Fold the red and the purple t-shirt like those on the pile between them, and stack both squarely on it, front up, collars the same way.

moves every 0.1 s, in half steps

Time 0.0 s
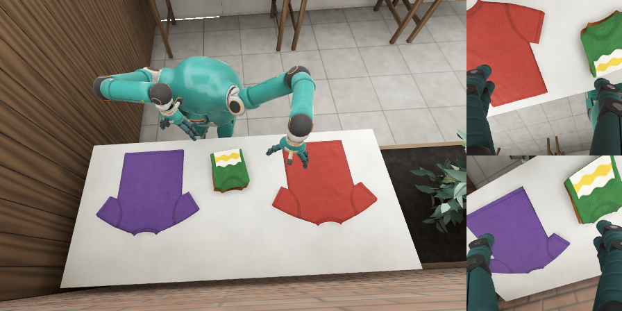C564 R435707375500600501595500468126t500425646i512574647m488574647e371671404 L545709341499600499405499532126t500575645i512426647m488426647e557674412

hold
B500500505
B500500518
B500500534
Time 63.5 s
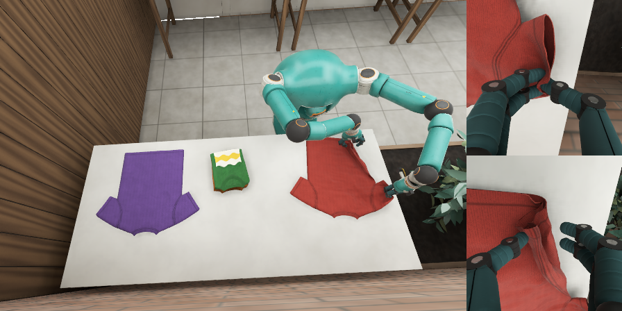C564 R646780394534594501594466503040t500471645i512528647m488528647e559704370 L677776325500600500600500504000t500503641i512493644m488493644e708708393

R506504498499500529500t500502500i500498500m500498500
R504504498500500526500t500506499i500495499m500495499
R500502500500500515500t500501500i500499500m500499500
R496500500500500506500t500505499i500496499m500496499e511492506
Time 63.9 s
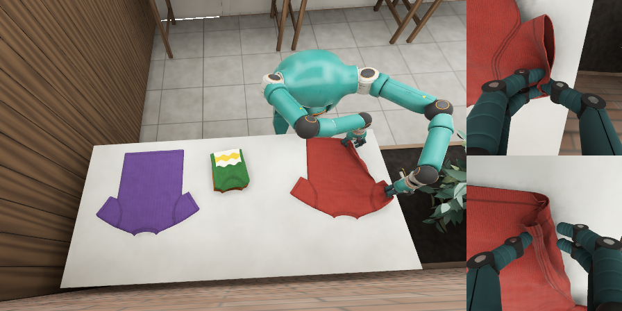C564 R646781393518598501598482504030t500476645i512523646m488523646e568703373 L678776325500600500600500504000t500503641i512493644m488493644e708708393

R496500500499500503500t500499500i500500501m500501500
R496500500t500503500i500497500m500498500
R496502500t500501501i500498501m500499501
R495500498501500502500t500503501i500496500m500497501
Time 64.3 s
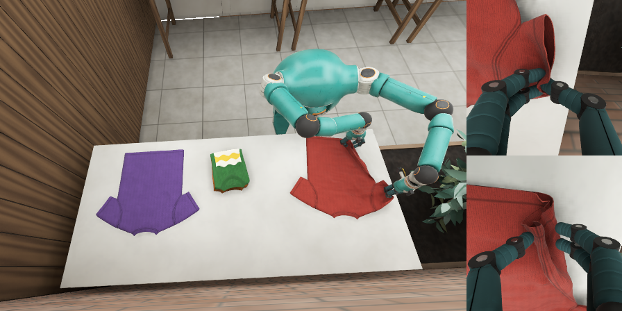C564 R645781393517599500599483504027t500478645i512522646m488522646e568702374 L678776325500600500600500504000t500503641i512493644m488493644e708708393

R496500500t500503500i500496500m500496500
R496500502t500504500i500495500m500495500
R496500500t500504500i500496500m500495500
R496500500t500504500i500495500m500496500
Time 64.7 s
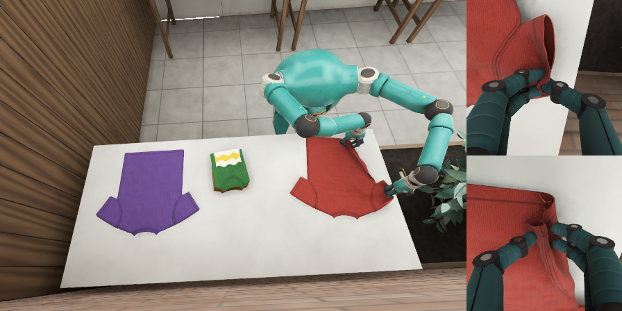C564 R644781393516599501599484504017t500482645i512516647m488517646e567702374 L678776325500600500600500504000t500503641i512493644m488493644e708708393

R496500500501500502500t500504500m500495500
R496502500t500504499i500497499m500497499
R496502500t500508497i500493498m500493498
R496500500498500501500t500512495i500490496m500491496
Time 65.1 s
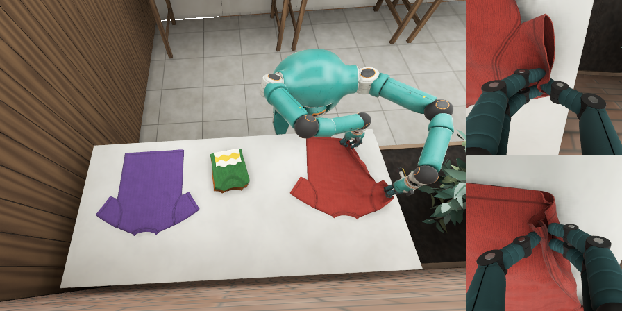C564 R643781393515599501599485504007t500488644i512512646m488512646e567702373 L678776325500600500600500504000t500503641i512493644m488493644e708708393

R496500500499500503500m500492497
R496500500i500494498m500494498
Rt500505498
hold
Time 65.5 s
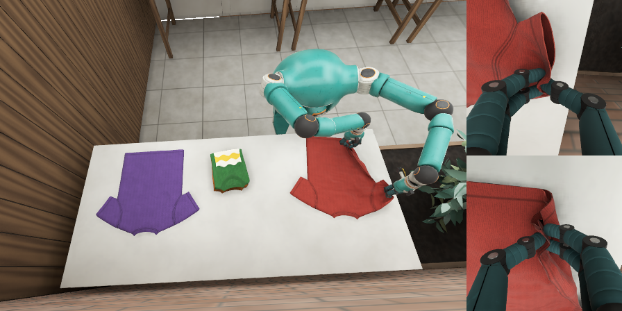C564 R642781393514599501599486504000t500493643i512507645m488507644e566702373 L678776325500600500600500504000t500503641i512493644m488493644e708708393

Rt500506498
hold
Ri500494498
Rt500506497m500495498
hold
Rt500507497
R501498502 L498498501
R502492506 L490492502
R504486509499500503500 L484482502
R506482510 L479478502
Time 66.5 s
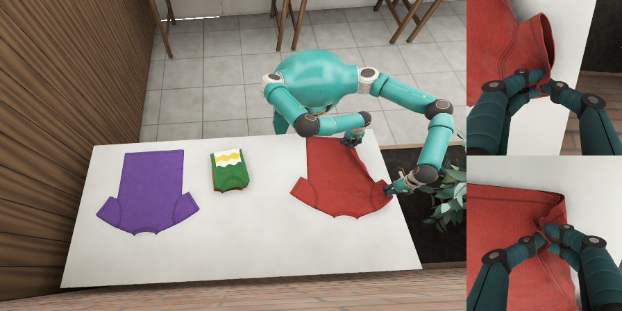C564 R643780394513599500599487504000t500494643i512507645m488507644e567701374 L676774325500600500600500504000t500503641i512493644m488493644e707707392

R509482511501500502500 L477480501
R508484510502500504500 L479482502
R507484508 L479480502
R507486508499500503500 L479480502
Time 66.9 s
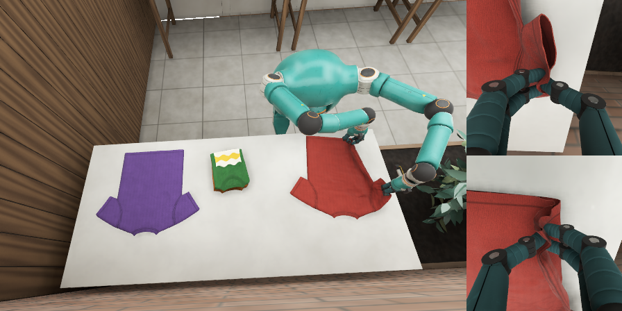C564 R645776396511599501599489504000t500494643i512507645m488507644e570699376 L671770325500600500600500504000t500503641i512493644m488493644e706705392

R508490510499500503500 L479482502
R510492509502500504500 L479484502
R511494506 L479484502
R509498505499500503500 L479482502
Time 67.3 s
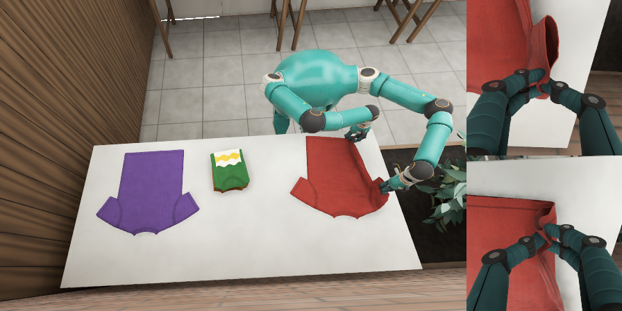C564 R647774397509600501600491504000t500494643i512507645m488507644e573698377 L667766326500600500600500504000t500503641i512493644m488493644e704704391

R509498507 L481482501499500498500
R511498506 L481484501
R513498506501500502500 L479486502501500497500
R513500506 L479486502
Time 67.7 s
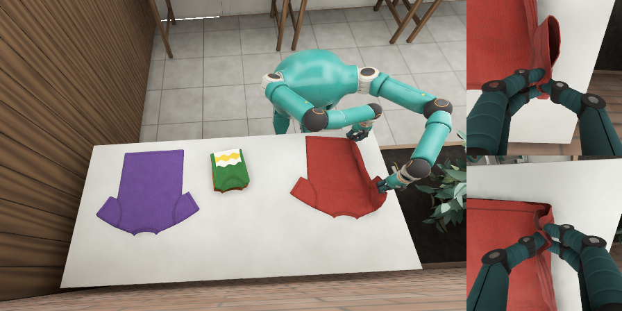C564 R649774399508600500600492504000t500494643i512507645m488507644e576698379 L662762326502600500600498504000t500503641i512493644m488493644e701702389

R513500506 L481486501499500498500
R512500504 L481486501499500498500e488488496
R512500504501500502500 L481488501501500497500e485488495
R513500506 L481488501e485488495
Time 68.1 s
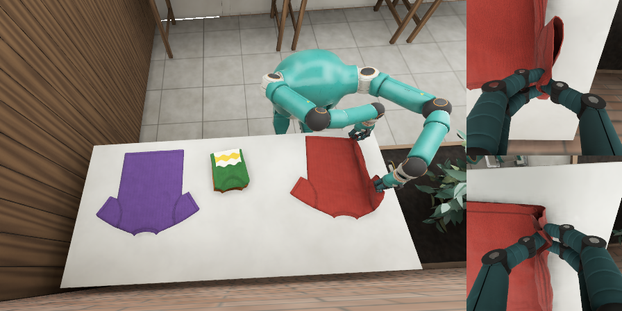C564 R652774400507600501600493504000t500494643i512507645m488507644e579699380 L658759326503600500600497504000t500503641i512493644m488493644e698700388

R515498505499500503500 L481488501499500498500e488490496
R515500505 L482488503499500498500
R514500503 L484490502501500497500
R509500501 L489492500
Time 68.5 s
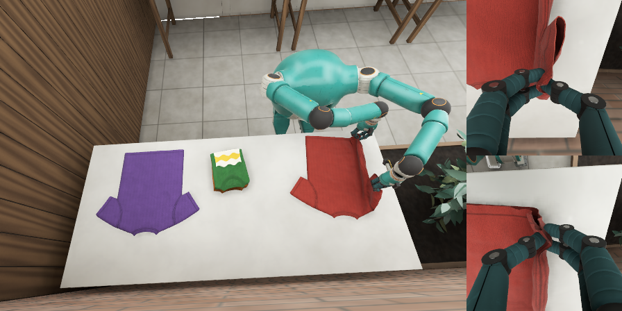C564 R655774401505600500600495504000t500494643i512507645m488507644e582700382 L654757327505600500600495504000t500503641i512493644m488493644e696698387

hold
hold
hold
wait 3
R496500500501500497500e490492497 L488500503498500496500
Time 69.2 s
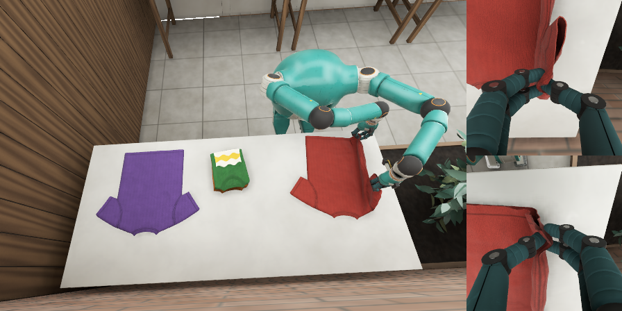C564 R655774400506600500600494504000t500494643i512507645m488507644e582700382 L654756327505600500600495504000t500503641i512493644m488493644e695698387

R489500500501500493500 L476498503500500494500
R487498501500500489500 L471498503501500493500
R487498501500500489500 L473498502501500493500
R489500500501500491500 L473500502499500492500
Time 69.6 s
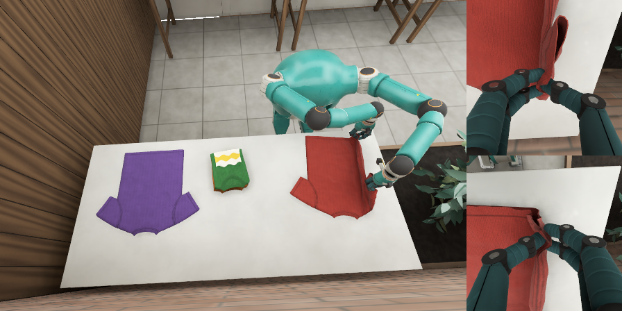C564 R653773401512599500599488504000t500494643i512507645m488507644e577698380 L648756327510599501599490504000t500503641i512493644m488493644e690697384

R489500500501500491500 L473500502499500492500
R487502501501500491500 L471504503501500493500
R487502501501500491500 L468508502501500493500
R488504498500500489500 L470514501501500491500
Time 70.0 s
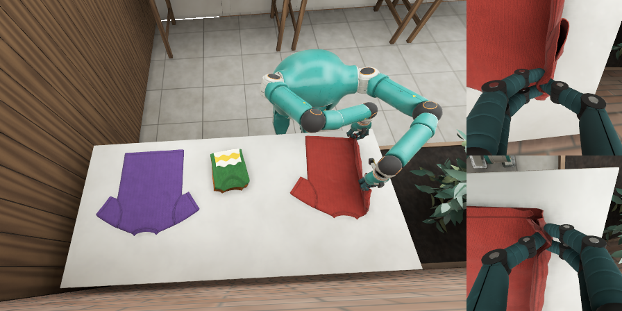C564 R651774401519598501598481504000t500494643i512507645m488507644e572698377 L642757328516599501599484504000t500503641i512493644m488493644e684697382

R489506500500500489500 L470518501501500491500
R489506500500500489500 L468524502500500494500
R489508500501500491500 L468526502500500494500e468502489
R489508500501500491500m500494498 L471526503501500491500
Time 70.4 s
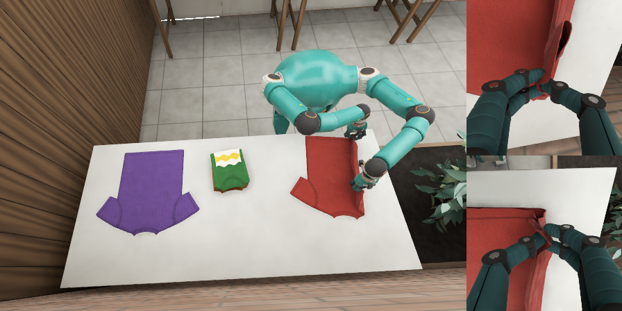C564 R648775401526596501596474504000t500494643i512507645m488507644e567699375 L636762328522598501597478504000t500503641i512494644m488493644e677698379

R489508500500500489500 L473524502501500491500
R489508500500500489500 L473526502500500494500
R492508501501500491500 L473526502500500494500
R492508501501500493500i500493498e486496497 L475524502500500494500
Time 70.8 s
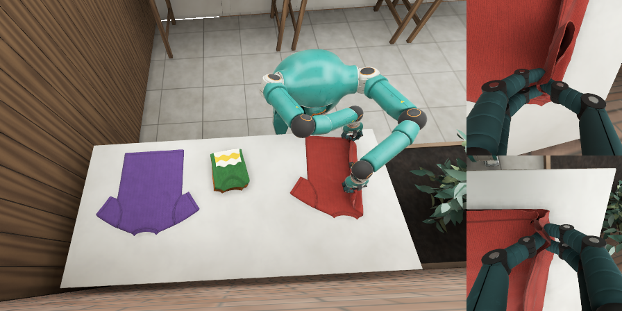C564 R646777401534594501594466504000t500494643i512507645m488507644e562700372 L630767329528596501596472504000t500503641i512494644m488493644e670700376

R491508499500500494500e485500495 L475524502500500494500
R491508499499500492500e484508493 L475526502501500493500
R492510501501500491500i500493497e479508491 L476526503501500493500
R494510500501500491500t500508497 L479524502500500494500i500519490
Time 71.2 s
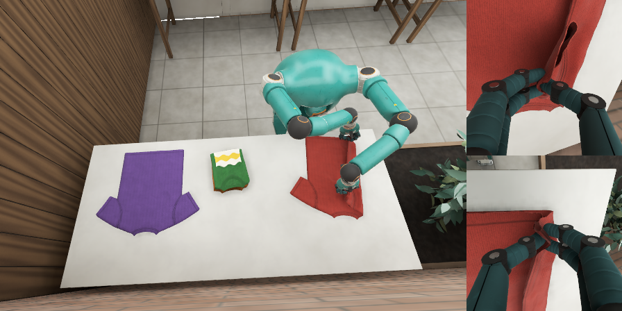C564 R644779401539592501592461504000t500493643i512507645m488507644e558700371 L624773329533594502594467504000t500503641i512494644m488493644e662703374

R494508500501500491500 L481522501500500494500
R494508500500500494500 L483520500500500494500
R494508500500500496500m500494498 L484518502500500496500
R494508500500500494500i500492497 L486518502500500496500
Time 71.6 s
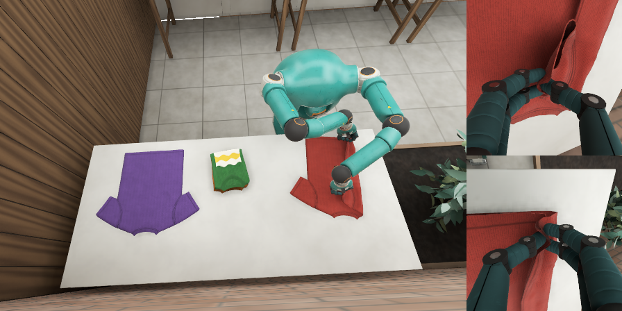C564 R643780402544590502590456503000t500494643i512507645m488507645e555702370 L621777329537593502593463504000t500503641i512494644m488493644e657706373

R494508500500500494500 L487518501500500496500
R494508500500500496500t500508496 L487516501500500496500
R496508500500500496500m500493498 L489514500500500496500
R496508500500500494500 L489514500500500496500
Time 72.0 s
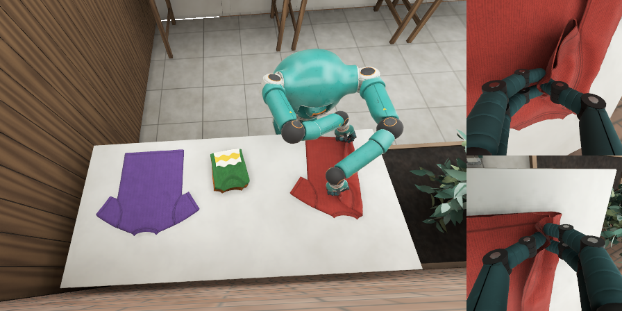C564 R642782402547588502588453503000t500494643i512507646m488507645e553705369 L618780330540592502592460504000t500503641i512494644m488493644e652709373

R496506500500500494500 L492512501498500496500
R497504499t500509496
L500502500
R500500500
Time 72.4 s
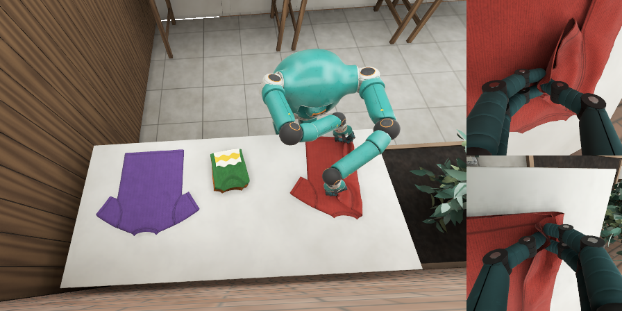C564 R641783402550587502587450503000t500494644i512507646m488506645e551707368 L617782330542591501591458504000t500503641i512494644m488493644e650710373

Ri500491497
Lt500481488i500517491m500518491
Rt500506497i500494497m500496498 Lt500485492i500513494m500514493
Rt500499500i500500499m500501500 L500500500502500499500t500488494i500511495m500512495
Rt500495501i500504500m500504501 Lt500490496i500509497m500510496
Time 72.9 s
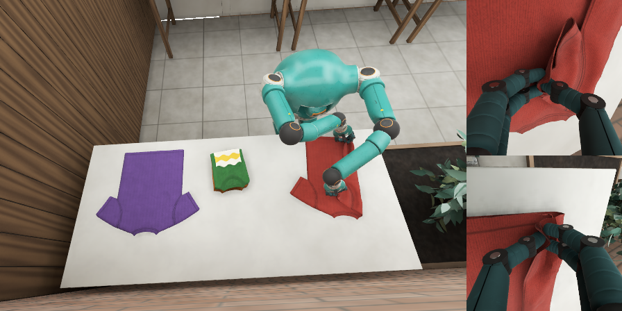C564 R641783402550587502587450503000t500493644i512507646m488507646e551706368 L617782330542591502591458504000t500503641i512493644m488493645e650710373

Rt500492502i500506501m500507501 Lt500491496i500508497m500509496
Rt500492502i500507501m500507501 Lt500496498i500505498m500506497
Rt500496501i500504501 Lt500505502i500498500m500499500
Ri500502500m500502500 Lt500511504i500494502m500494502
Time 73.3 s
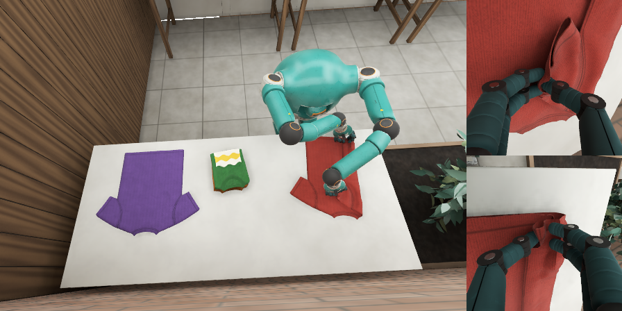C564 R641783402550587502587450503012t500485646i512513647m488514647e551706368 L617782330542591502591458503000t500506642i512492645m488492645e650710373

R498498501 Lt500511504i500493502m500494502
Lt500509503
Rt500497500i500503500m500502500 L498498501t500506501i500495501m500495501
Lm500496500
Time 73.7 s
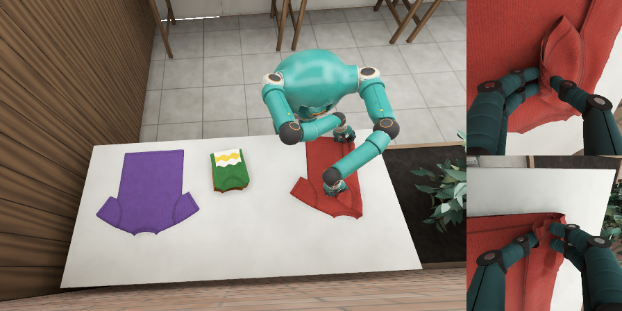C564 R641783402550587502587450503014t500484646i512515647m488515647e551706368 L617782330542591502591458504014t500517646i512485647m488485647e650710373

Rt500497500i500503500m500504500 Lt500503500i500496500m500496500
R499498498t500497500i500504500m500504500 L499498498t500503500i500496500m500496500
R497498499t500497500m500504500 Lm500497500
R497496499t500495500i500505500m500505500 L498498501t500504500i500495500m500496500
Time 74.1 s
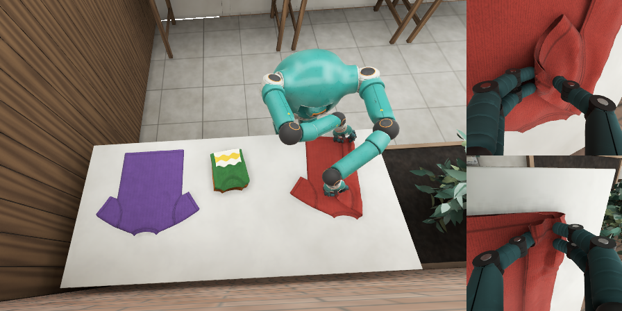C564 R641782402550587502587450503022t500480646i512519647m488519647e551706368 L617782330542591502591458504021t500520646i512481647m488481647e650710373

R498498501i500503500m500503500 L498498501i500497500
R494498500t500497500i500503500m500503500 L494496500t500504500i500496500m500496500
R489496500t500497500i500503500m500503500 L491496499
R485496500 L487494501t500502500
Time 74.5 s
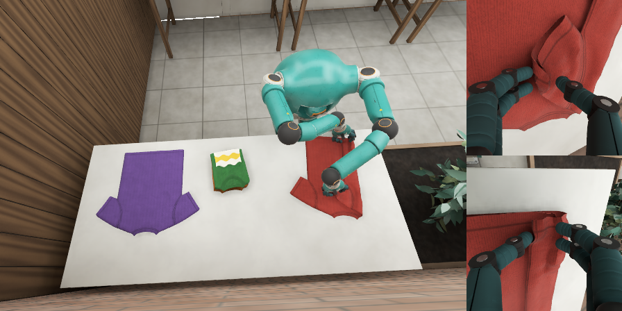C564 R639782402550587502587450503030t500476646i512523647m488523647e549706368 L615781330542591502591458504030t500524646i512477647m488477647e649710373

R481496501t500498500i500503500m500503500 L484494502t500502500i500498500m500497500
R479496502 L484492502i500498500
R481494501m500501500 L486490502
R485490500500500504500e494476507 L487488501499500503500
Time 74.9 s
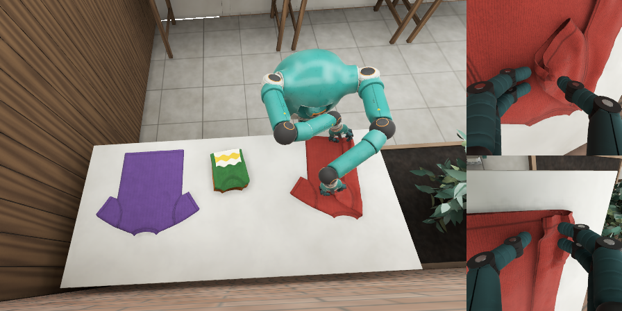C564 R635781402550587502587450503034t500474646i512525647m488525647e545705368 L612779330542591502591458504033t500525646i512475647m488475647e646710373

R489488500499500509500e504466509 L490486502499500507500e504486500
R489484500501500513500e506472509 L493482503499500509500e509482505
R490478502501500513500e504470509 L493478503499500509500
R490474502500500511500 L493476503501500508500
